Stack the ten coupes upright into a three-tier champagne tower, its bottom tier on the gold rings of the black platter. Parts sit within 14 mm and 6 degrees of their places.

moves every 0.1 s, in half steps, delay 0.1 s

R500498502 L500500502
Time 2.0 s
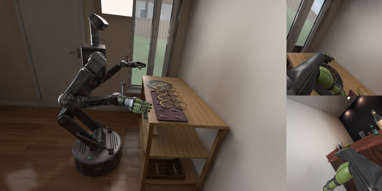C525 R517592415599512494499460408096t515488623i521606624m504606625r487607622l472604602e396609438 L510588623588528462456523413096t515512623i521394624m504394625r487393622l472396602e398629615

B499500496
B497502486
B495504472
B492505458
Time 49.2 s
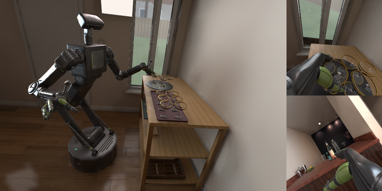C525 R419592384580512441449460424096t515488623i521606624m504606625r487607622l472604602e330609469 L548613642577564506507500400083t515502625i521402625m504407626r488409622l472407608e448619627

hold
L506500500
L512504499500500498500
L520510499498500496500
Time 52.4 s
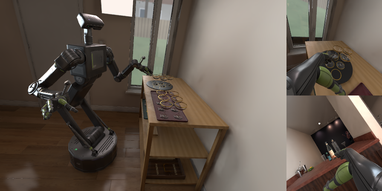C525 R418592384580512441449460424096t515488623i521606624m504606625r487607622l472604602e330609469 L534601605577562483479500402096t516513623i521395624m504393625r488394622l472396602e445623621

L509500397502530502500e521500467
L511502397500530500500e520500465
L513504397500528500500e522500465
L513506397500528502500e522500463
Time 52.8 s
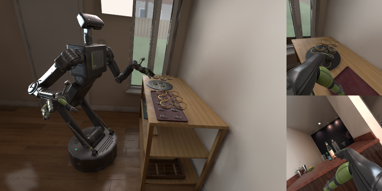C525 R418592384580512441449460423096t515488623i521606624m504606625r487607622l472604602e330609469 L535601582571563468458501409096t516513623i521395624m504393625r488394622l472396602e450623613

L513506399500528502500e522498459
L515506399500526500500e522496457
L517508399500524500500e524494455
L518510401500522500500e522492453
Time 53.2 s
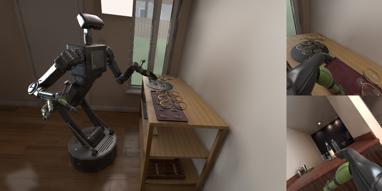C525 R418592384580512441449460423096t515488623i521606624m504606625r487607622l472604602e330609469 L538603559562564455441501419096t516513623i521395624m504393625r488394622l472396602e455623604

L518510407500518502500e522490457
L516508417500514502500e533480474
L511506441500510500500e528482489
L507504468e514492491
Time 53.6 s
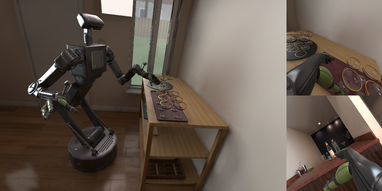C525 R418592384580512441449460423096t515488623i521606624m504606625r487607622l472604602e330609469 L541605538555564447430501428096t516513623i521395624m504393625r488394622l472396602e461620595

L503502486498502500500
L500500498
hold
hold
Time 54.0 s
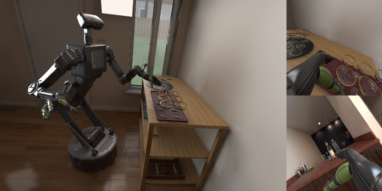C525 R419592384580512441449460423096t515488623i521606624m504606625r487607622l472604602e330609469 L542606533554564446429501430096t516513623i521395624m504393625r488394622l472396602e463619594

hold
hold
L500498504
L500498506
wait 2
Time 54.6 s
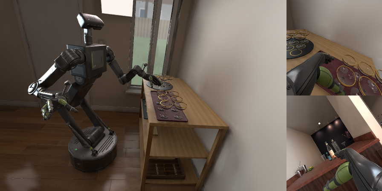C525 R419592384580512441449460423096t515488623i521606624m504606625r487607622l472604602e330609469 L542606533554564445429500430096t516513623i521395624m504393625r488394622l472396602e462619594

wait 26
L506504498
L511508487
L521520475e518488497
L531530469e524482497
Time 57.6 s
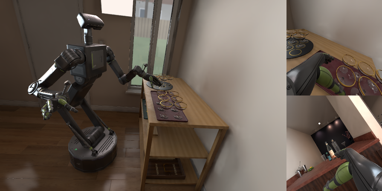C525 R418592384580512441449460423096t515488623i521606624m504606625r487607622l472604602e330609469 L543607532554564445429500430096t516513623i521395624m504393625r488394622l472396602e463619593

L535536470e518486489
L531534471e517488487
L525530475e520484493
L521522481e516486493
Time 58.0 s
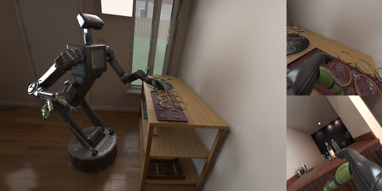C525 R419592384580512441449460423096t515488623i521606624m504606625r487607622l472604602e330609469 L550614525554564446429500430096t516513623i521395624m504393625r488394622l472396602e467616592

L515516487
L510512492t499492501i500508501m500505500r500504500l500503502
L504504496i500510501e506496498
L502500500t500496501i500509501m500506500l500503502e510492504
